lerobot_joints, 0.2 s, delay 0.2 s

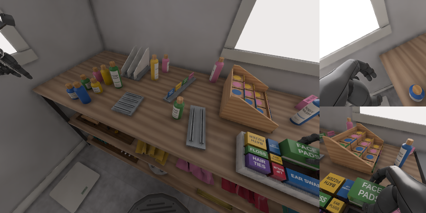R joints 103 138 -94 122 -76 50 -163, 247 -520 103, 24 42 -87, 87 -50 0, 50, tips 16 14 124, 24 79 125, 6 79 125, -10 43 56, -22 42 51. L joints 114 59 -93 73 62 -83 80, 616 503 214, 19 -10 -98, -46 -89 0, 42, tips 15 -18 125, 24 -75 125, 6 -75 125, -10 -40 66, -21 -39 60. Torso joints 206. Base. Head -6 40. Camera 140 -8 490, 67 -7 -74, -10 -100 1
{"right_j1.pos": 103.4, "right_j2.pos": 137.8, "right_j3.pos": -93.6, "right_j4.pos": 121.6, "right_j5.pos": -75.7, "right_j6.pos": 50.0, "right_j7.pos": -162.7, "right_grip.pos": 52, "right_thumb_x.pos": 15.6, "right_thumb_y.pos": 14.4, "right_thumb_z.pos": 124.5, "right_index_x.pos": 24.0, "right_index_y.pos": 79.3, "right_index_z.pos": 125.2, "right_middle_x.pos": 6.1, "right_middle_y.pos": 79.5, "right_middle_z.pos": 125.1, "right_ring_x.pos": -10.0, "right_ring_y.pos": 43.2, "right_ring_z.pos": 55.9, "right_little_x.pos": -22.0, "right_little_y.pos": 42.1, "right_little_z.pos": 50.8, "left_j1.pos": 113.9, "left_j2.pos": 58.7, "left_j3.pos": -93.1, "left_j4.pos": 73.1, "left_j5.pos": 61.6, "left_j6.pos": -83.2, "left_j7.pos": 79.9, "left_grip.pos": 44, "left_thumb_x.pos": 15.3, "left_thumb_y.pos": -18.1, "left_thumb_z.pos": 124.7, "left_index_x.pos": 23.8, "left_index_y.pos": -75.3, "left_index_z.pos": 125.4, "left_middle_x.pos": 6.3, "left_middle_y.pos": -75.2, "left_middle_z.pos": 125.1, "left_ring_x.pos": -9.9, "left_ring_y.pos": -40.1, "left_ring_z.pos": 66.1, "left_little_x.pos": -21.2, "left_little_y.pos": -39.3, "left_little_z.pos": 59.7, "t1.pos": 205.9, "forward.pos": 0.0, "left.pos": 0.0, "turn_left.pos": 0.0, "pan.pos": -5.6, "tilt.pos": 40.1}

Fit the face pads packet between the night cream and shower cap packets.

{"right_j1.pos": 103.6, "right_j2.pos": 137.9, "right_j3.pos": -95.7, "right_j4.pos": 121.4, "right_j5.pos": -76.4, "right_j6.pos": 48.6, "right_j7.pos": -163.4, "right_grip.pos": 37, "right_thumb_x.pos": 16.8, "right_thumb_y.pos": 26.4, "right_thumb_z.pos": 123.3, "right_index_x.pos": 23.5, "right_index_y.pos": 73.4, "right_index_z.pos": 124.5, "right_middle_x.pos": 5.9, "right_middle_y.pos": 73.5, "right_middle_z.pos": 124.1, "right_ring_x.pos": -10.2, "right_ring_y.pos": 42.7, "right_ring_z.pos": 55.8, "right_little_x.pos": -21.5, "right_little_y.pos": 41.7, "right_little_z.pos": 51.1, "left_j1.pos": 113.9, "left_j2.pos": 58.7, "left_j3.pos": -93.1, "left_j4.pos": 73.1, "left_j5.pos": 61.6, "left_j6.pos": -83.2, "left_j7.pos": 79.9, "left_grip.pos": 44, "left_thumb_x.pos": 15.4, "left_thumb_y.pos": -17.8, "left_thumb_z.pos": 124.7, "left_index_x.pos": 23.8, "left_index_y.pos": -74.9, "left_index_z.pos": 125.4, "left_middle_x.pos": 6.3, "left_middle_y.pos": -75.2, "left_middle_z.pos": 125.1, "left_ring_x.pos": -10.0, "left_ring_y.pos": -40.2, "left_ring_z.pos": 66.7, "left_little_x.pos": -20.5, "left_little_y.pos": -39.3, "left_little_z.pos": 59.6, "t1.pos": 205.9, "forward.pos": -0.1, "left.pos": 0.0, "turn_left.pos": 0.0, "pan.pos": -5.4, "tilt.pos": 40.1}
